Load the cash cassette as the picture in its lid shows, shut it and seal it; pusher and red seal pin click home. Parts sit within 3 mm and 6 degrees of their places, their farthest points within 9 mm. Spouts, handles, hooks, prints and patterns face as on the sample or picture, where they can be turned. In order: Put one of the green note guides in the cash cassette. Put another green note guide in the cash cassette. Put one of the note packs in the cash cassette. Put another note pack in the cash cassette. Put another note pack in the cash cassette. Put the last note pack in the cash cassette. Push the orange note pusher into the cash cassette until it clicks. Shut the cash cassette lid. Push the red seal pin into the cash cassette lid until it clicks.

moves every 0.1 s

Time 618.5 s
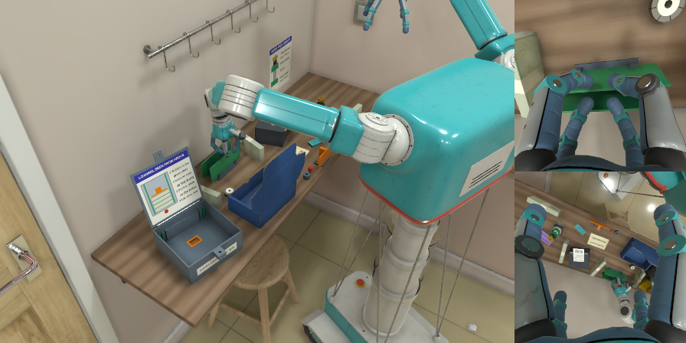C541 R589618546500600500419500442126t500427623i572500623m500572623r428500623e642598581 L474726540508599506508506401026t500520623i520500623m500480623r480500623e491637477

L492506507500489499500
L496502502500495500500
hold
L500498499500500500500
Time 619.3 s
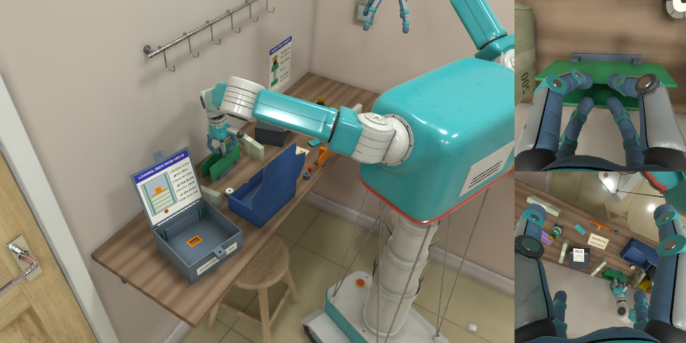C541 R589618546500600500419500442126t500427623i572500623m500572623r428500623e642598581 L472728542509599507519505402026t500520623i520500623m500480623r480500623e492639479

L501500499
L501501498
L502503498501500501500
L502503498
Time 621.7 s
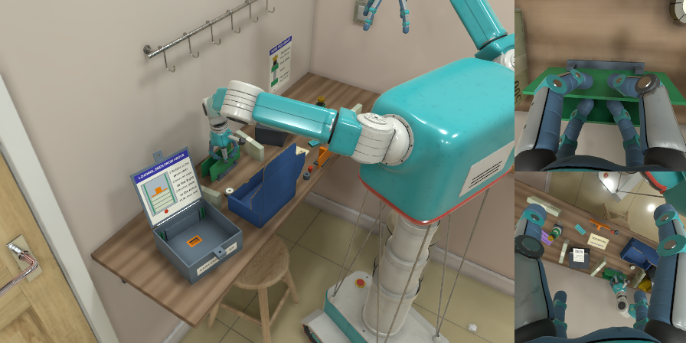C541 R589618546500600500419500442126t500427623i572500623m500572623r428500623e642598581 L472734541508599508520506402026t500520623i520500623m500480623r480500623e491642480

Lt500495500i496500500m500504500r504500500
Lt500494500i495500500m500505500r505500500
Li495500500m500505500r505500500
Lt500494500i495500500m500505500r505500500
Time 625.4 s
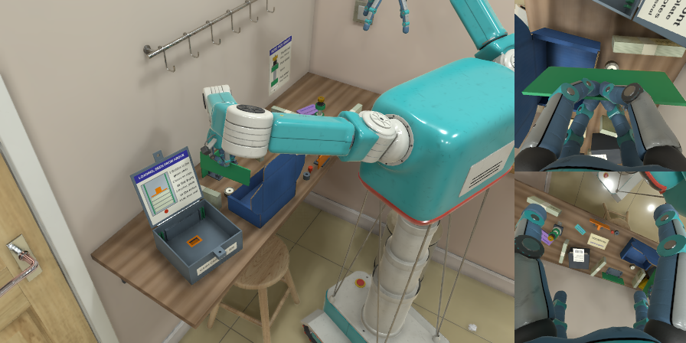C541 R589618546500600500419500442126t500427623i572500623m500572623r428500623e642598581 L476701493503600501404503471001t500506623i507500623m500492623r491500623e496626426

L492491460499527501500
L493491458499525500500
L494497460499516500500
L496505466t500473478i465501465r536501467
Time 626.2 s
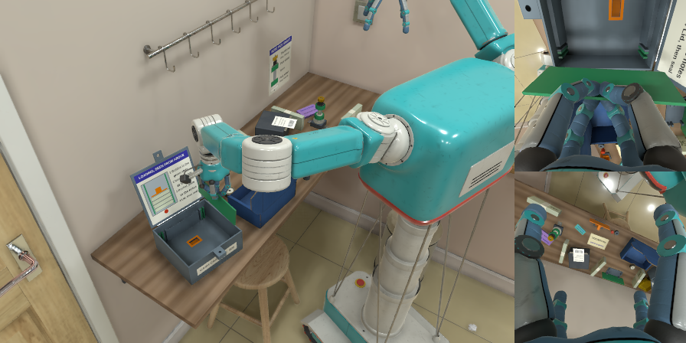C541 R589618546500600500418500442126t500427623i572500623m500572623r428500623e642598581 L471708467502600498400502505001t500506623i507500623m500492623r491500623e505630409

L501511499
hold
hold
hold
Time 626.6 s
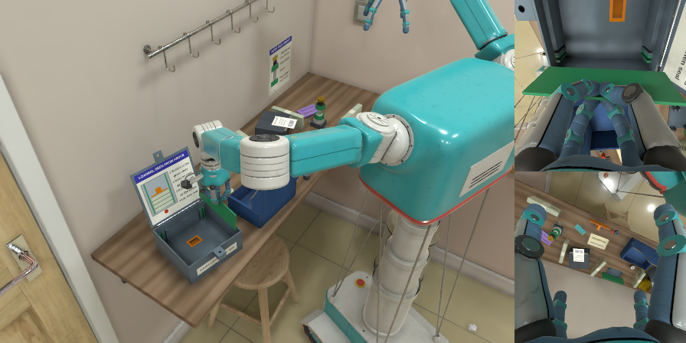C541 R589618546500600500419500442126t500427623i572500623m500572623r428500623e642598581 L471711467501600498400502505001t500506623i507500623m500492623r491500623e504630409

L499501499502500500500
L499503498503499499500
L499506498
L500509499
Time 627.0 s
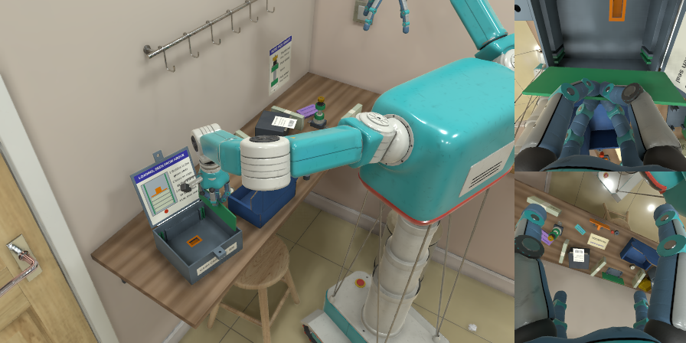C541 R589618546500600500419500442126t500427623i572500623m500572623r428500623e642598581 L471713467502600501400502504001t500506623i507500623m500492623r491500623e504630409

L502507498
L502504497
L501504498499500499500
L500506501497500497500
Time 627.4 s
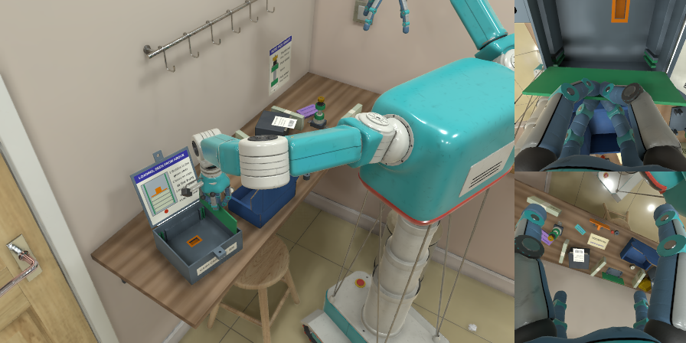C541 R589618546500600500419500442126t500427623i572500623m500572623r428500623e642598581 L471717466503600500400503504001t500506623i507500623m500492623r491500623e504630410

L498508503496500496500
L497508503496500496500
L498504501497500498500
hold
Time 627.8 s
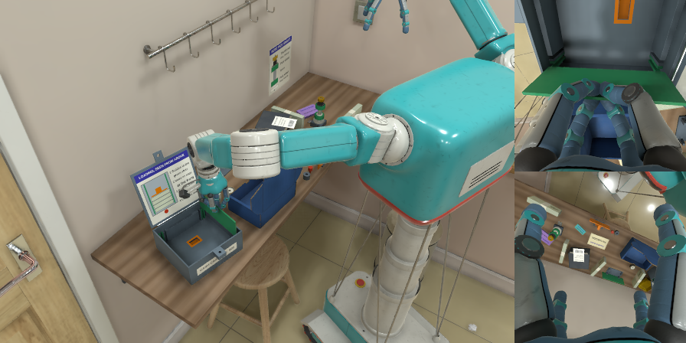C541 R589618546500600500419500442126t500427623i572500623m500572623r428500623e642598581 L470720467508600495400508504001t500506623i507500623m500492623r491500623e500630416

hold
L501499500
hold
L500500500i465501464m499537464r536501467
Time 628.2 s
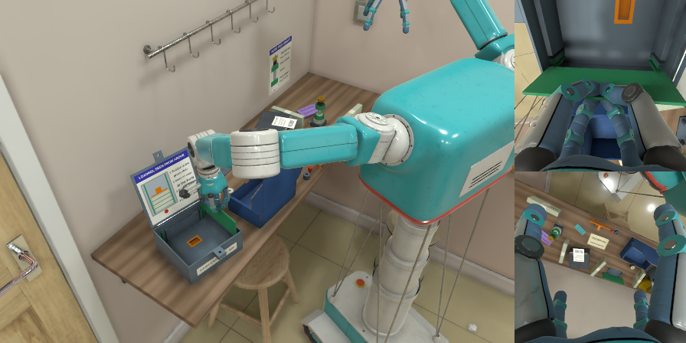C541 R589618546500600500419500442126t500427623i572500623m500572623r428500623e642598581 L470720467508600494400508504001t500506623i507500623m500492623r491500623e500630416

L501501499500501499500
hold
hold
hold
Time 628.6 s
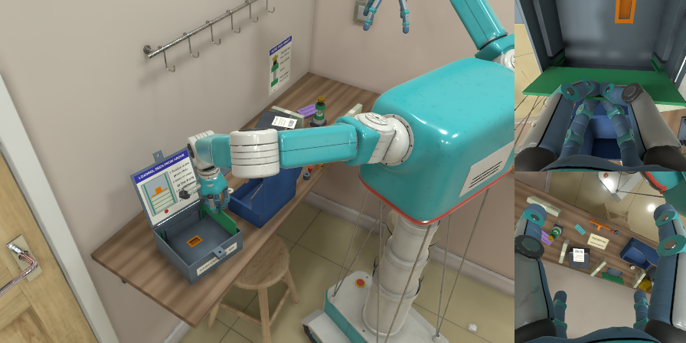C541 R589618546500600500419500442126t500427623i572500623m500572623r428500623e642598581 L471721467509599494401509505001t500506623i507500623m500492623r491500623e499630417

L500503500
L500508500
L500512499
L500514499
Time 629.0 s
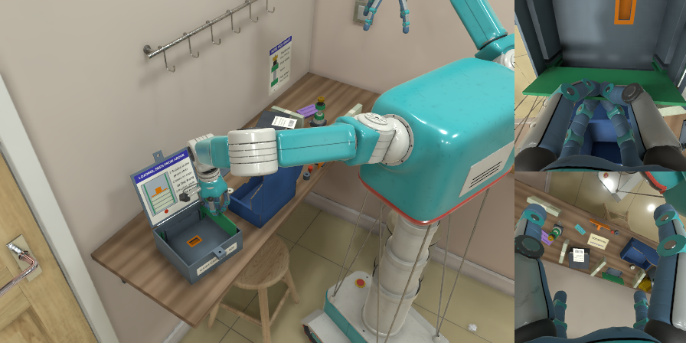C541 R589618546500600500419500442126t500427623i572500623m500572623r428500623e642598581 L471724467509599494401509505001t500506623i507500623m500492623r492500623e498631418

L500515499i465501464m499537465r536501468
L500514499
L500508500500500501500i465501464m499537465r536501468
Li465501464m499537465r536501468
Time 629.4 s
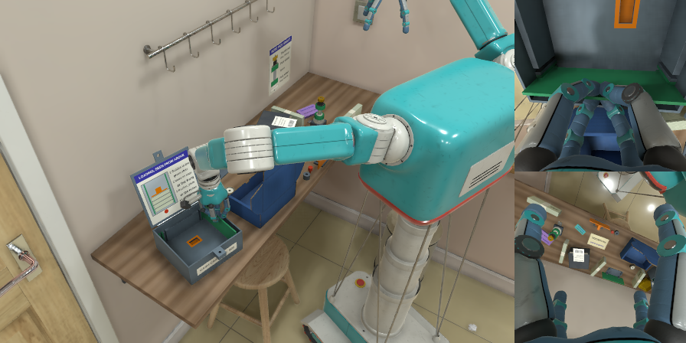C541 R589618546500600500419500442126t500427623i572500623m500572623r428500623e642598581 L470730467509599494401509505001t500506623i507500623m500492623r492500623e496632421

Li464501463m499537464r536501467
Li464501463m499537464r536501467
Lt500479485i470501475m499530475r529501477
L500497500t500492496i488500493m500512493r511500494
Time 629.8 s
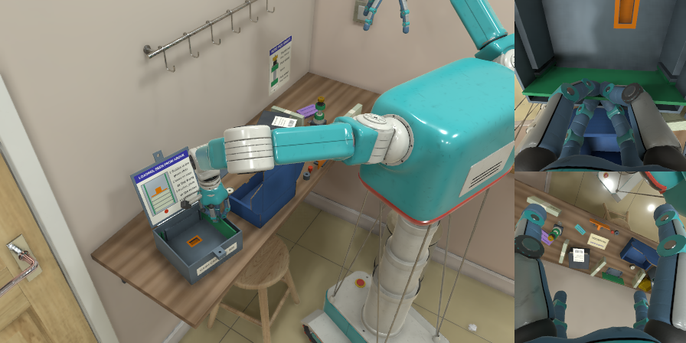C541 R589618546500600500419500442126t500427623i572500623m500572623r428500623e642598581 L470730467508599494400509505002t500506623i507500623m500492623r492500623e496632421

Lt500501500i501500500m500499500r499500500
L501496499t500502500i502500500m500498500r498500500
L501496499t500503500i503500500m500497500r497500500
L500496500t500503499i504500499m500496499r497500499
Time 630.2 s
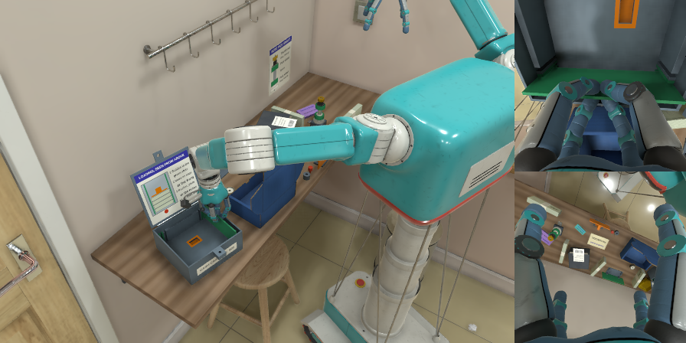C541 R589618546500600500419500442126t500427623i572500623m500572623r428500623e642598581 L470729467508599494400508505007t500509624i510500623m500489623r489500623e497632420

L500496500t500508499i507500499m500493499r493500499
L500493500t500508499i508500500m500493500r493500500
L501489500t500505500i505500501m500496500r496500500
L504485503500499500500t500505501i505500501m500496501r496500501
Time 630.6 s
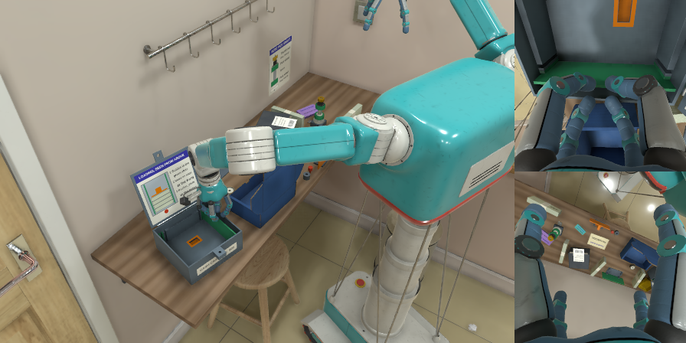C541 R589618546500600500419500442126t500427623i572500623m500572623r428500623e642598581 L470727467508599494400508505021t500517623i516500623m500483623r483500623e497631419

L508483509500497500500
L516484521499490501500t500502500m500498500
L523487532499482502500
L526490540499476502500
